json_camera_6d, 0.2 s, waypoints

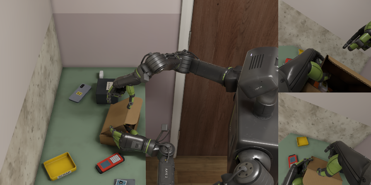R -78 42 1455, -19 88 44, -96 -26 10, 42, tips 15 7 124, 15 86 125, 6 43 74, -10 40 67, -21 39 60. L -89 141 1506, -60 -45 66, 76 -7 64, 24, tips 15 -19 125, 15 -73 125, 6 -43 74, -10 -40 66, -21 -39 59. Base. Camera 2001, 0 -72 -69
{"right": {"position": [-0.078, 0.042, 1.455], "rotation": [-0.197, 0.408, -0.892, -0.962, -0.255, 0.096], "gripper": 0.042, "thumb": [0.015, 0.007, 0.124], "index": [0.015, 0.086, 0.125], "middle": [0.006, 0.043, 0.074], "ring": [-0.010, 0.040, 0.067], "little": [-0.021, 0.039, 0.060]}, "left": {"position": [-0.089, 0.141, 1.506], "rotation": [0.238, -0.891, -0.387, 0.765, -0.073, 0.640], "gripper": 0.024, "thumb": [0.015, -0.019, 0.125], "index": [0.015, -0.073, 0.125], "middle": [0.006, -0.043, 0.074], "ring": [-0.010, -0.040, 0.066], "little": [-0.021, -0.039, 0.059]}, "base": [0.000, 0.000, 0.000]}

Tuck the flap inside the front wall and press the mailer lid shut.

{"right": {"position": [-0.080, 0.050, 1.456], "rotation": [-0.196, 0.418, -0.887, -0.963, -0.251, 0.094], "gripper": 0.043, "thumb": [0.015, 0.008, 0.124], "index": [0.015, 0.086, 0.125], "middle": [0.006, 0.043, 0.074], "ring": [-0.010, 0.040, 0.067], "little": [-0.021, 0.039, 0.060]}, "left": {"position": [-0.089, 0.143, 1.508], "rotation": [0.232, -0.893, -0.386, 0.765, -0.077, 0.639], "gripper": 0.023, "thumb": [0.015, -0.020, 0.125], "index": [0.014, -0.072, 0.125], "middle": [0.006, -0.043, 0.074], "ring": [-0.010, -0.040, 0.066], "little": [-0.021, -0.039, 0.060]}, "base": [0.000, 0.000, 0.000]}
